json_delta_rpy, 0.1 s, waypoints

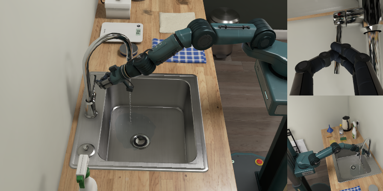R 792 9 1030, 80 -16 -59, 19 98 0, 0, tips 0 -1 116, 10 0 121, -10 -1 121. Camera 609 1094 2031, 0 -71 -70, -100 -2 2

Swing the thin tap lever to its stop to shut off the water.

{"arm": {"position": {"x": 14.8, "y": -0.2, "z": 4.1}, "rotation": {"roll": 0.0, "pitch": -0.4, "yaw": 0.3}, "grip": 0.01, "thumb": {"thumb_x": 0.0, "thumb_y": 17.0, "thumb_z": -12.0}, "index": {"index_x": 0.0, "index_y": -16.0, "index_z": -10.0}, "middle": {"middle_x": 0.0, "middle_y": -14.0, "middle_z": -9.0}}}
